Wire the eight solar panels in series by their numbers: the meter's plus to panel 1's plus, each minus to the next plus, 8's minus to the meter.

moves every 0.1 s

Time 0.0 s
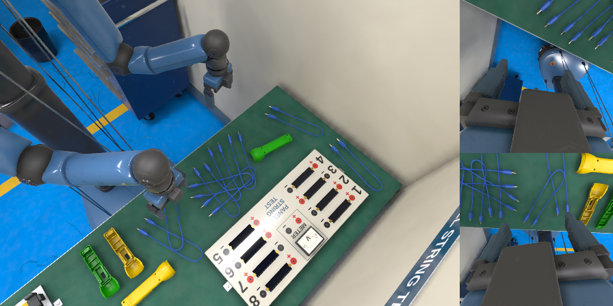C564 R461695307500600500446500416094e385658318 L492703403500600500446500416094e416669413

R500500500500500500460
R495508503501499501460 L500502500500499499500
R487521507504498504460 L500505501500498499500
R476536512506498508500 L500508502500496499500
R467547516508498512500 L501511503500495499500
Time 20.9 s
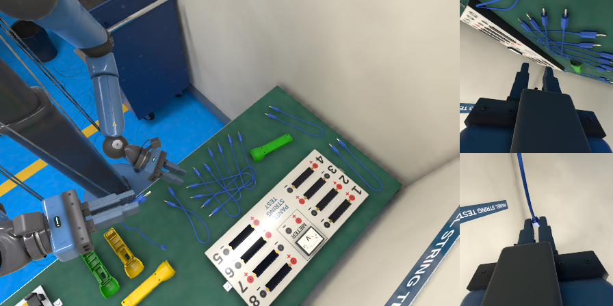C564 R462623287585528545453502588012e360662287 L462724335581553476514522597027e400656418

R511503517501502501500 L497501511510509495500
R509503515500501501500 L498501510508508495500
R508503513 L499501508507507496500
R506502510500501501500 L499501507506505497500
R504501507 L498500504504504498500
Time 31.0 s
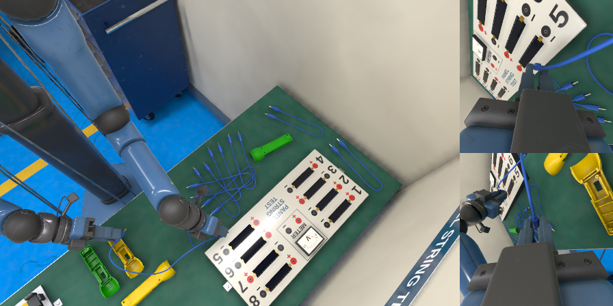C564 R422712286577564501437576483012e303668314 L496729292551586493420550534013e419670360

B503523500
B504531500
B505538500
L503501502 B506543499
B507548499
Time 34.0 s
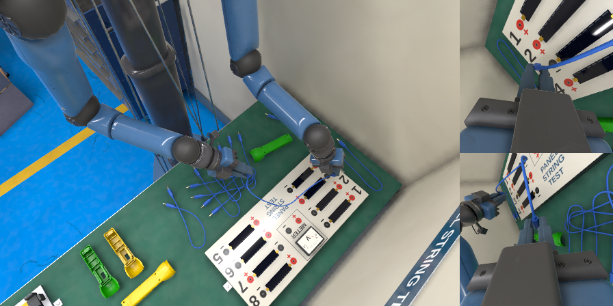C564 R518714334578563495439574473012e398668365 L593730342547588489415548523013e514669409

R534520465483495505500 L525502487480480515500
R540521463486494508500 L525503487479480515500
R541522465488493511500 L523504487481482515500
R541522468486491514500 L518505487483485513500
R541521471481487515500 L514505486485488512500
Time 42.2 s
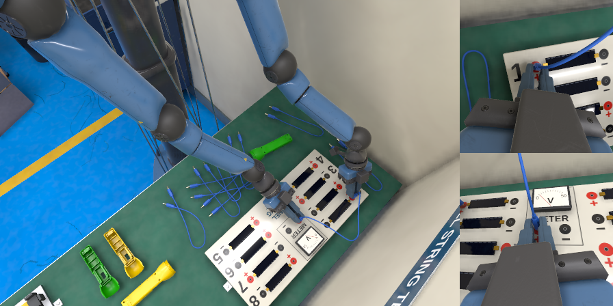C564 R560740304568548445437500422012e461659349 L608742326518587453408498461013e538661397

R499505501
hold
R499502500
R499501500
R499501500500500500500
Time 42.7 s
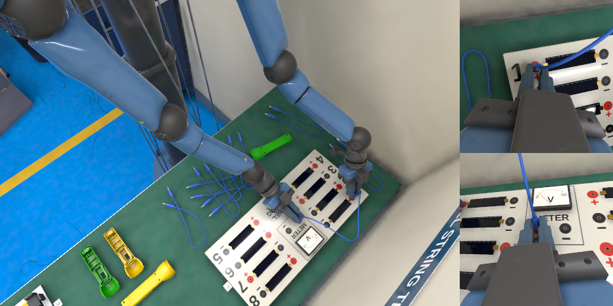C564 R560741304568548445437500422012e461659348 L608742326518587453408498461013e538661397

hold
hold
hold
R499501500500500501510
hold
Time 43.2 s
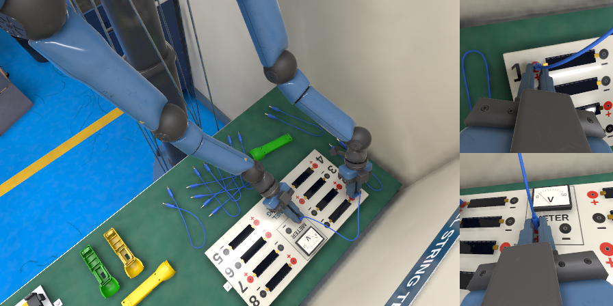C564 R560741304569548445437500422013e462659348 L608742326518587453408498461013e538661397

hold
hold
R500500499502501502500
R500500499504501505500
R500500499506500508500
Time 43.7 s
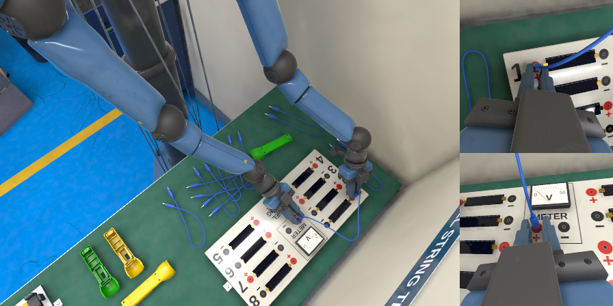C564 R559741304565554446437500423022e460660348 L608742326518587453408498461013e538661397

R500500500507499509500
R500500501508500510500
R500501501509500511500
R500501501510500512500
R499501502511500514500
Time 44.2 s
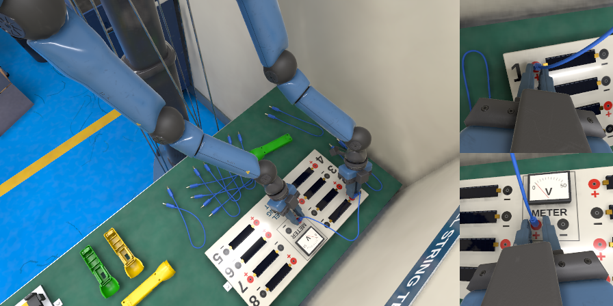C564 R559742304552574457437500423022e460660347 L608742326518587453408498461013e538661397

R499500502511500514500
R499500502511500514500
R499500502508499510500
R500499501504499504500
hold
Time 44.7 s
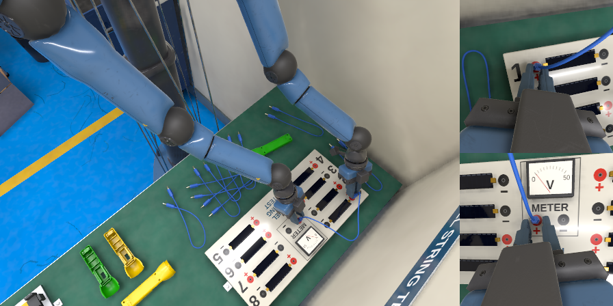C564 R558741305539587469438500422022e467655343 L608742326518587453408498461013e538661397

R500499500500501500478
R500500500
hold
hold
hold
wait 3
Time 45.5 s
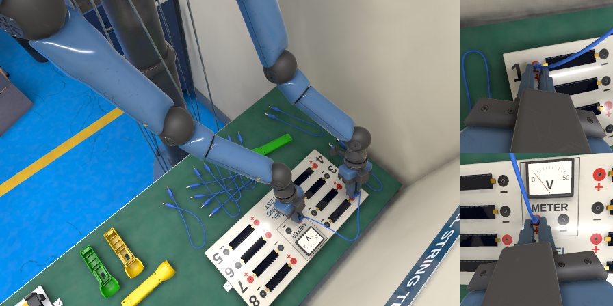C564 R558741305538587469437500422012e467655343 L608742326518587453408498461013e538661397

R499507500 L500506500
R499512500501500501500 L500510501
R499514500 L500512501
R499515500 L501513501
R498514500 L500512500503500502500
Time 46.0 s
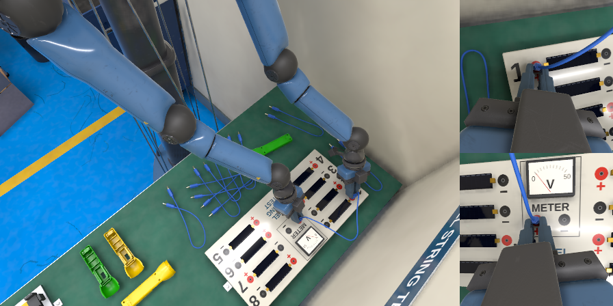C564 R559743305539586468437500423012e470653343 L608743326519586452408499461013e539660396

R497514500 L499510500
hold
R498510499502500503500 L499511499
hold
R499509500 L500510500
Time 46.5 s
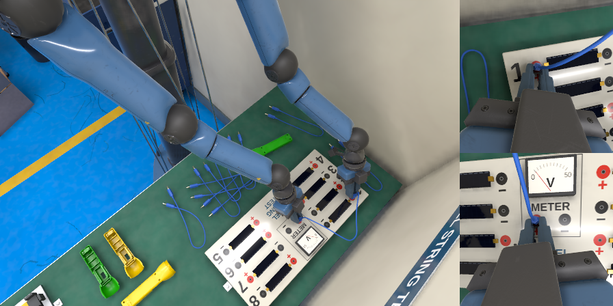C564 R559744305539586468437500422011e471652342 L608743326519586453408499461013e539660396

R499505500501500502500 L500506500501500502500
R499500499 L500501500
R499499499501500501500 L500500499500500501500
R499499499500500500500
hold
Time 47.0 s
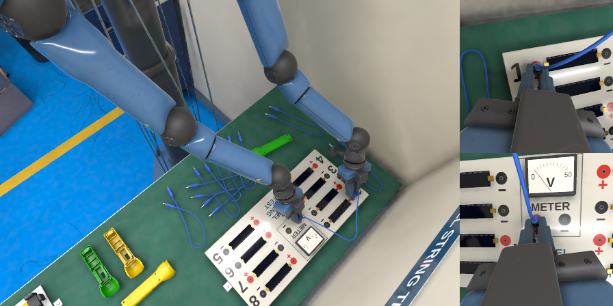C564 R558744305539587469437500422011e468654343 L608743326518586453408498461013e538661397

hold
hold
R499499500500500500516 L500500500500500500515
hold
hold
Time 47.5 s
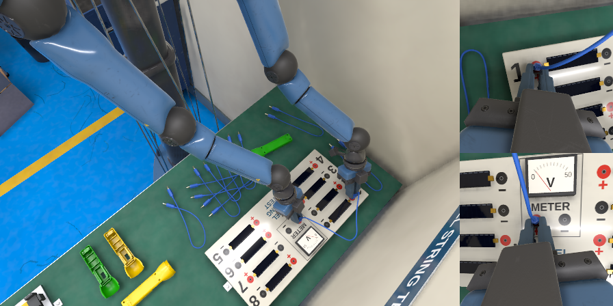C564 R558744305539587469437501422011e468654343 L608743326518586453408498461013e538661397

hold
hold
R500500500
R500499500500500501507 L500498500500500500507
R497492502 L499492504
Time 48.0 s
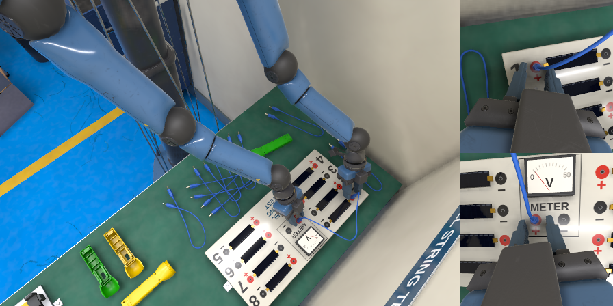C564 R558743305538587469437500422034e468654343 L608743326518586453408498461035e538661397

R494484506 L497484509
R488474510 L494472515
R484465513 L491462521
R480461516501501500500 L489455527501500501500
R478461519503502501500 L487452532502500502500
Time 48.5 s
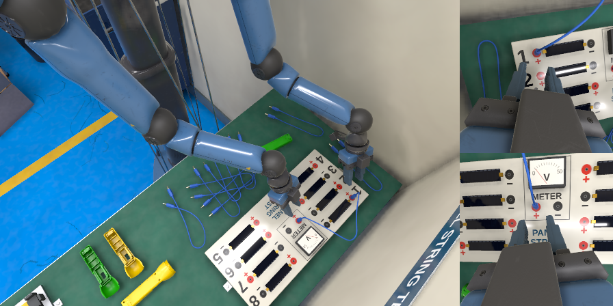C564 R551728311538587470437500422034e453663348 L605726336518587453408498461035e528666406

R476474525510504503500 L481465537506500505500
R475489532519506507500 L475483542511499509500
R476504539527508511500 L468502543517498513500
R477514545533509513500 L462517541522498516500
R478519548535509514500 L458526538526497517500
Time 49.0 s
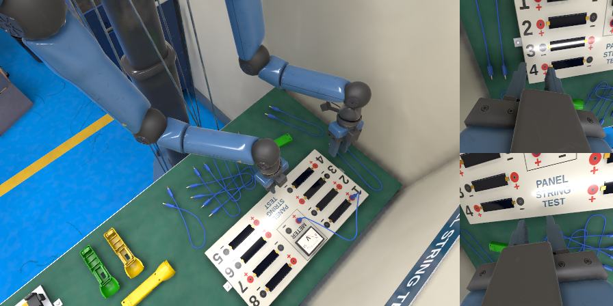C564 R538724330523597502427519434034e447665349 L590720358502597476410491457035e520669412

R479519549535509515500 L455529535527497517500
R482516543531508514500 L459526528524498515500
R486512534524507511500 L468520521519499511500
R492507520514504507500 L481512513511500506500
R497502507
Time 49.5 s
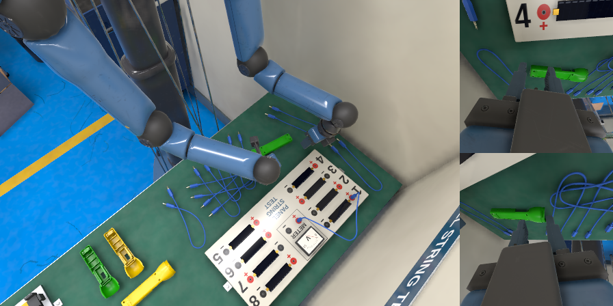C564 R530731350506588546415529457034e451664347 L572731372480597513414489450035e519669411

L498501501501500501500
hold
B500499500
B500494504
R500500500 B499484513
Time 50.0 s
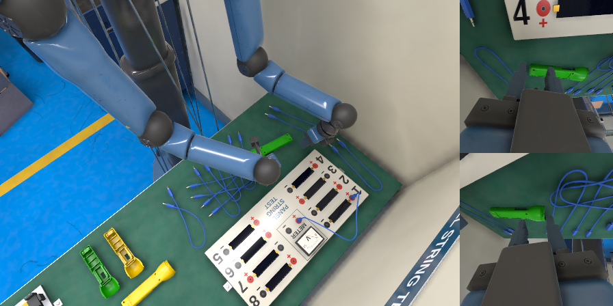C564 R529731350506588547415529456034e451664346 L571732372479597514414489450035e518669411

L499499499 B499472524
B499460533
B499452540
B498448544
B499447545
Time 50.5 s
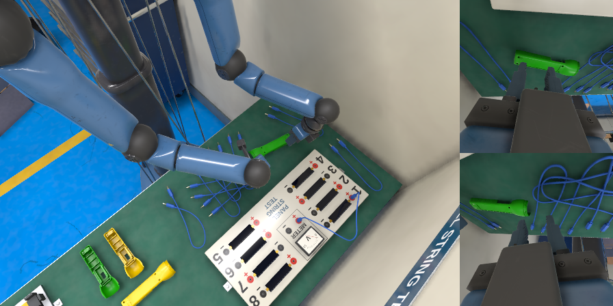C564 R518731348500588547421529446034e441664334 L556731375478597511422489439035e499669407

B499449543
B499455539
B499465531
B500476522
B500488511
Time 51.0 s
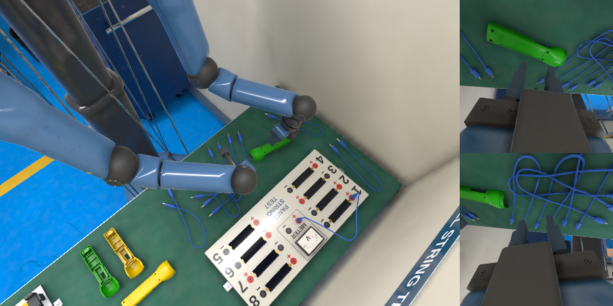C564 R506731344494588547429529436034e433664320 L541731375477597508430489429035e481669400

B499494506
B496491509
B493480518
B490468526
B488459533
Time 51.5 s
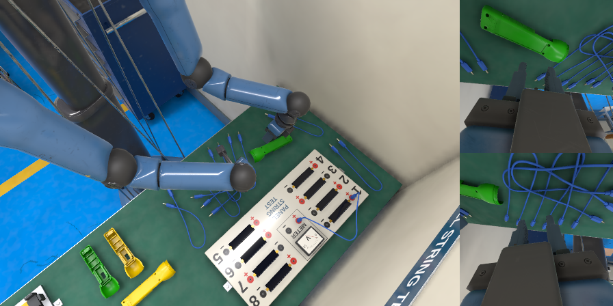C564 R503732345490588546433528432034e428664316 L535733379475597506435488425035e472669398

B487454538
B486452540
B486453540
B488456539
B490462535
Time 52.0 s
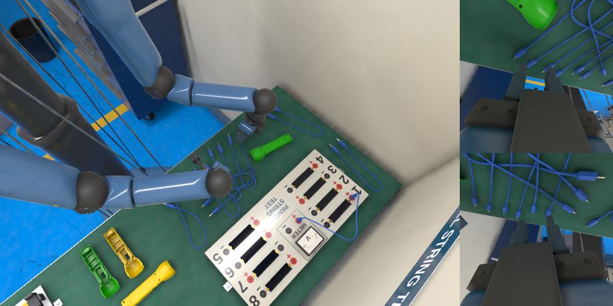C564 R484731341484588544444529423034e416664302 L511731379476597503446489416035e447669390

B491469528
B493478520
B496488511
hold
hold
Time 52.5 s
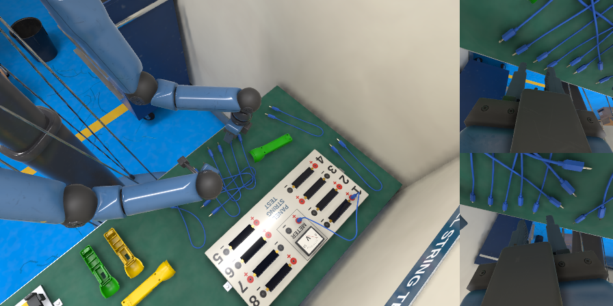C564 R477731338481588544449529419034e412664296 L501731378476597502452489413035e437669385

hold
hold
hold
hold
hold
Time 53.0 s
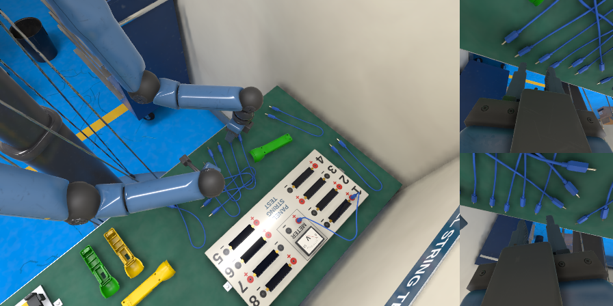C564 R477731339481588543449529419034e412664296 L502732379475597501452489413035e437669386

hold
hold
hold
R490505498502503506500 L494506489503502506500
R478510494504507512500 L486511475506504512500
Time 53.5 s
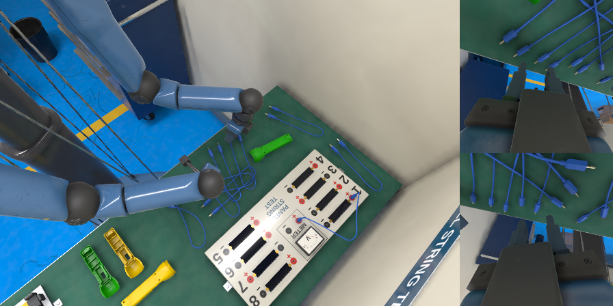C564 R476732339479587545446528420034e412664295 L501733377472596503451489413035e438669385

R467515490506510517500 L481515463510507516500
R461518488507513521500 L476517456513509518500
R458519489507514523500 L473515454515511516500
R459517490507514523500 L472512456516511513500
R465513492506513519500 L475508464513510508500
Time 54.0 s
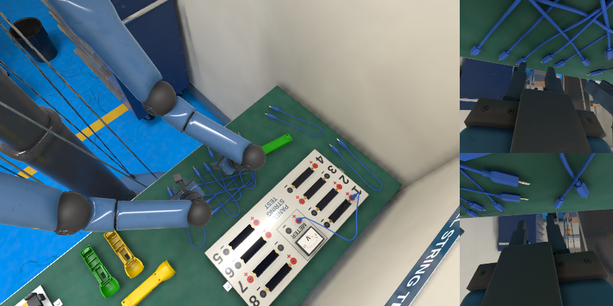C564 R455741334461568562422511439034e406666290 L488741355449579534439495421035e453662369

R472509493504510515500 L481505473509508504500
R481506496502506509500 L488503484505506501500
R491503499500503504500 L494501492502503500500
R497501500500501502500 L497501497
hold
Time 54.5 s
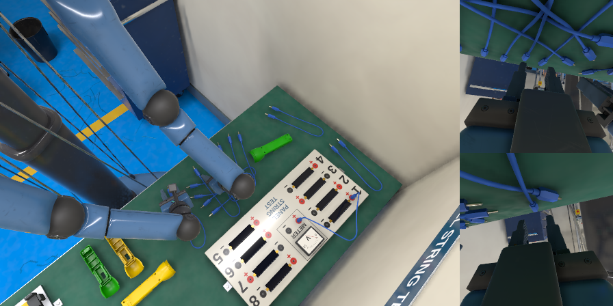C564 R446744332458559569414500448034e403667289 L481743346450573546432500427035e456659360

hold
hold
hold
hold
hold
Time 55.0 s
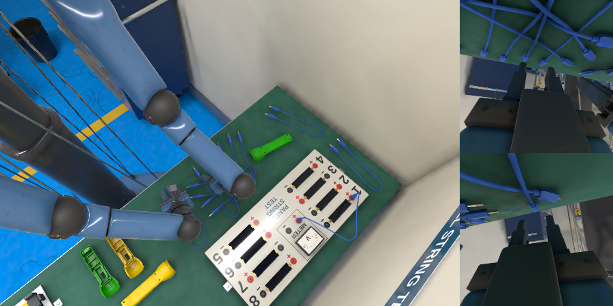C564 R446744332458559569414500448034e404667289 L481743346450573546432500426035e455659360

hold
L500500500
hold
R500500500
hold
R499505500500500500493
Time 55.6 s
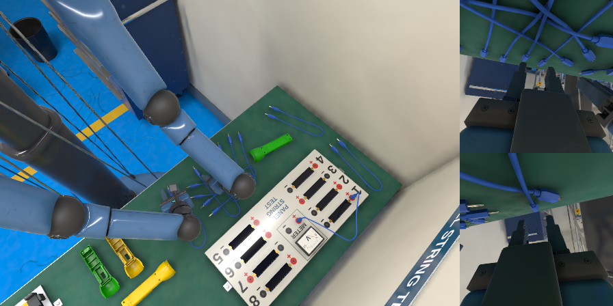C564 R446745332458559569415500448034e404667289 L481743346450573546432500426035e455659360

R499513499
R500515499
R500511500
R500506500
hold
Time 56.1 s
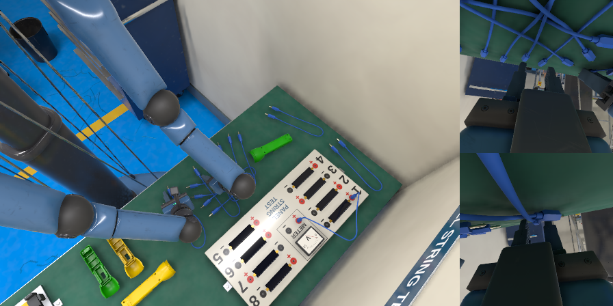C564 R446751331458559569415500448027e409665289 L481743346450573546432500426035e455659360

hold
R499500500500501500473
hold
R500500500500500500500
hold
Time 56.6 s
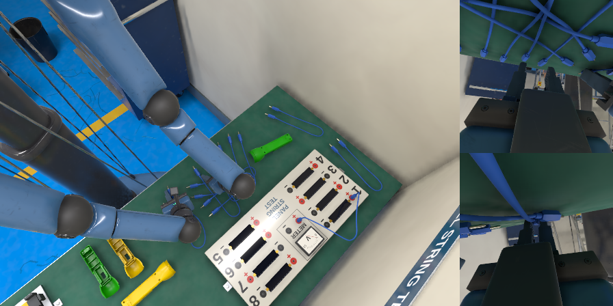C564 R446751331458559569414500449013e409665289 L481743346450574546432500426035e455659360

hold
hold
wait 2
R499493500 L499499499
R498485500 L497499497501500501500
R492479499497499501500 L487499489501501501500
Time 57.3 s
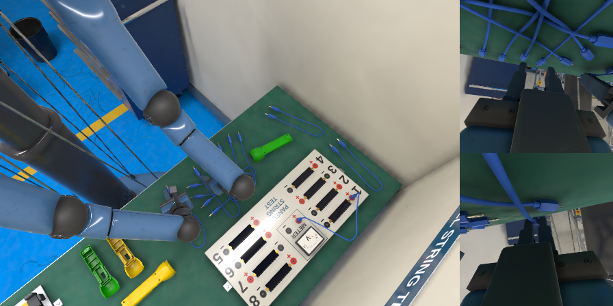C564 R446746331458559569414499448012e405667288 L480743345449573546432500426035e456658359

R483478497494498501500 L476499479501501502500
R477480497491498498500 L470499475502502502500
R475482498490499495500 L469498474502502502500
R474483499489500491500 L470498475501502501500
R474483499488501487500 L472499477
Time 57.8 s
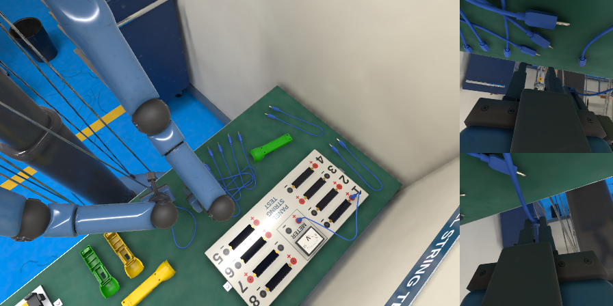C564 R433736330464575555415498448012e381671288 L464742331450570551429500429035e450658353

R473479498488503486500 L470501476500501500500
R472475497489504487500 L469502475499502500500
R475475496492504492500 L470504476498501499500
R481479496494504498500 L473506479498500498500
R488486497497503501500 L482506486498500499500
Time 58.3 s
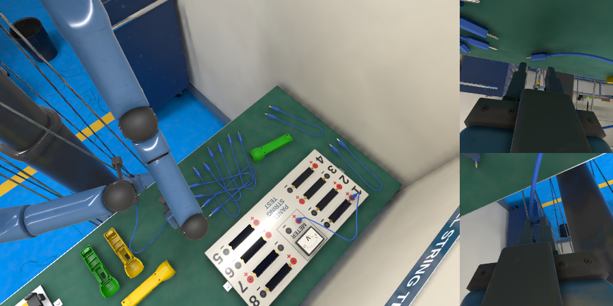C564 R420724328480588543411503454012e356668281 L448744319452572550428501431035e443658348

R494493499499501501500 L492503493
R499498500 L498501498499500500500
hold
hold
hold
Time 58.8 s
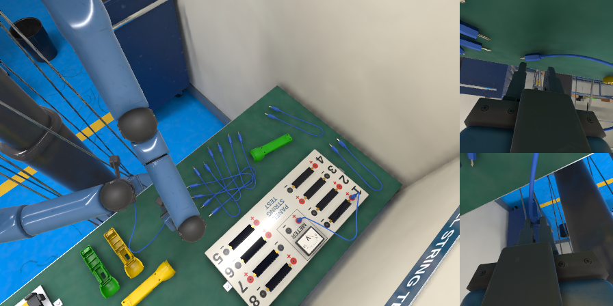C564 R419723328480588543411502454012e354668281 L447745318452573550428500431035e442658347

hold
hold
hold
hold
L500500500
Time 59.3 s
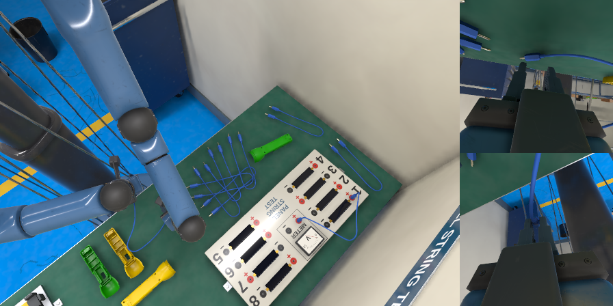C564 R419723328480588543411502454012e354668281 L447745318452573550428500431035e442658347

hold
hold
hold
hold
R499499499500503501500 L509497500499507499500
R498499498500507502500 L520493500498515497500
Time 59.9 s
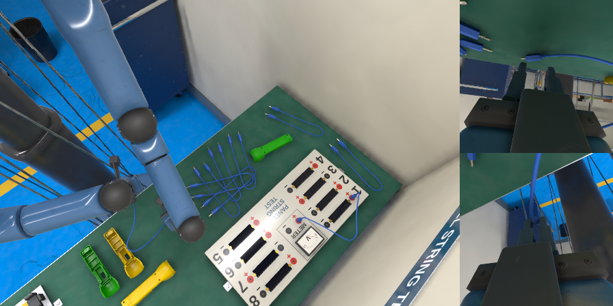C564 R419723328480588543410501456012e354667281 L449744318455573551425500434035e442658347

R497499498501510503500 L530490500498523496500
R497499497502511504500 L535488500498527497500
R498499497501510504500 L532488499499524497500
R498500498501508503500 L525491500501519497500
L514495500501511498500
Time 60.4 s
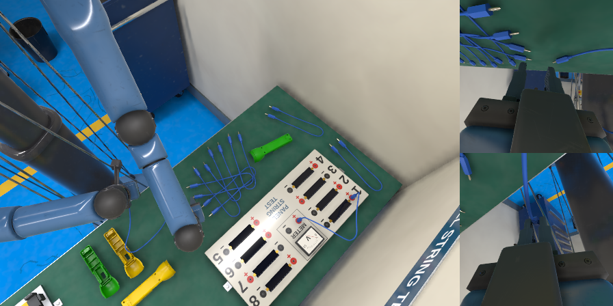C564 R418722326483586549404496473012e350666282 L465739318484576563404504471035e442657344

hold
L500500501500500500500
hold
hold
hold
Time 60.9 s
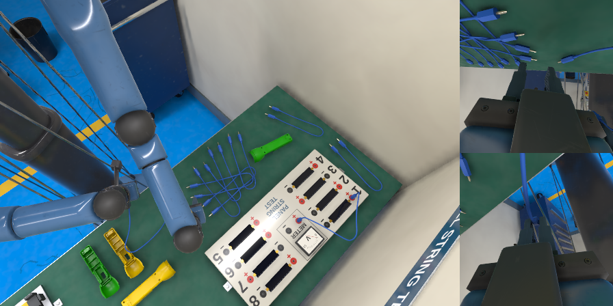C564 R418722326483585549404496473012e350666282 L466739318486576563404504473035e441657344

B498497496
B493491486
L499499499 B486483473
B480476461
B477472455
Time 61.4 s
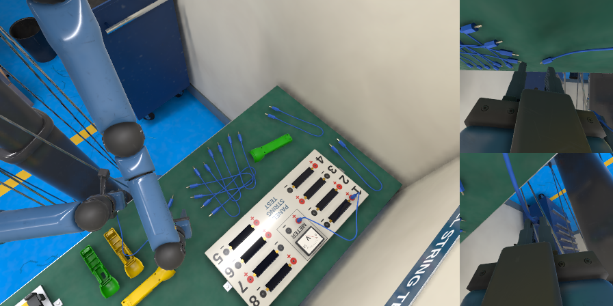C564 R407723318487586550402496482012e338666280 L455739305491576564402504482035e434657335

R495499498 B476471453
B478474457
B483479466
B490488479
hold
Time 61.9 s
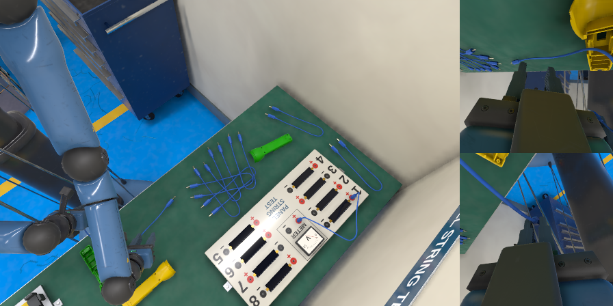C564 R388722308495585552400497495012e314666280 L434738289500576565400505495035e417657320

hold
hold
hold
hold
hold
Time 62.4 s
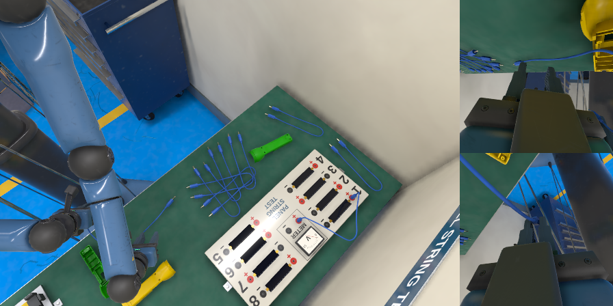C564 R391722309494586551400496495012e314666280 L436739290500576565400504495035e418657321

hold
hold
hold
hold
hold
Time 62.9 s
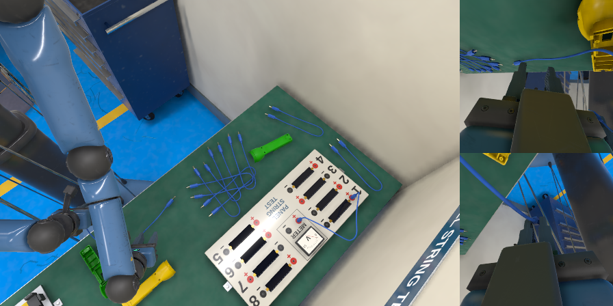C564 R391722309494586551400496495012e314666280 L436739290500576565400504495035e417657320

hold
hold
R500499504499499499500 L505502515504503500500
R502499510499498498500 L513506533508507500500
R504498515498496498500 L519509549511510501500
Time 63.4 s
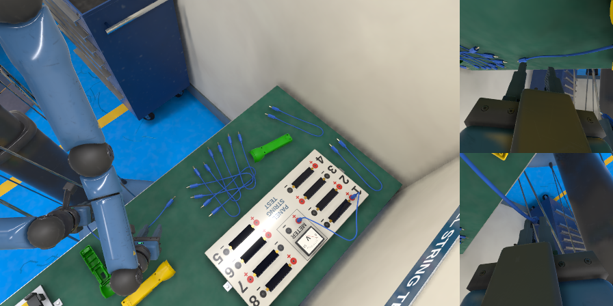C564 R391722311494586550400498492012e314666278 L439740299504571570400504502035e417658324

R505498517498496497500 L522510557512511502500
R504498515498497497500 L520510553511510502500
R502498511499497498500 L514508541509508501500
R501499507499498498500 L508504525505505500500
R501500503 L504502512503503500500
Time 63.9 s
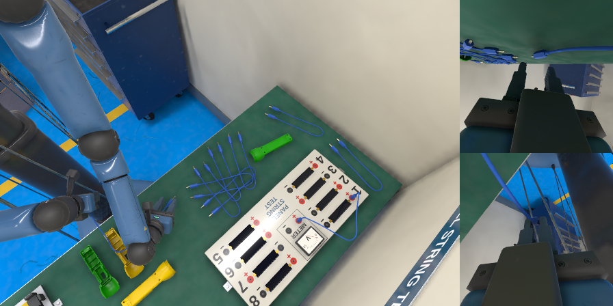C564 R392722318495588547401502487012e317667274 L447744322513559579401500517035e416664336

L502501505
hold
hold
hold
hold
hold
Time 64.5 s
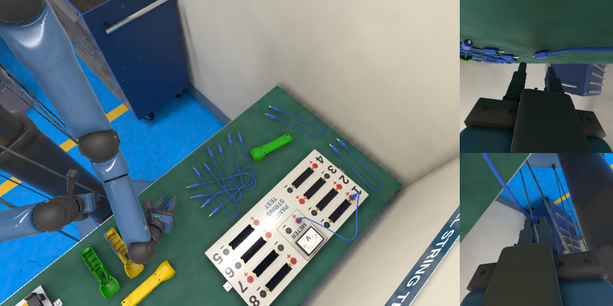C564 R393722318496588547401502487012e317667274 L448745322514559580402500517035e416665337

L497503499499508500493
L495506499499514500500
L496509501500510500500
L499511501500504500500
L500510500
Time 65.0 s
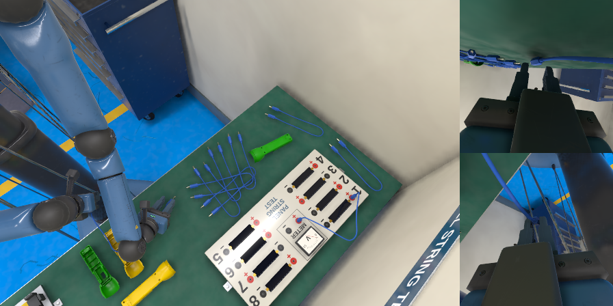C564 R393722318496588547401502487012e317667274 L446748322525559577405500531028e413665338

L500507499
L500504500
hold
hold
L499499500500500500473
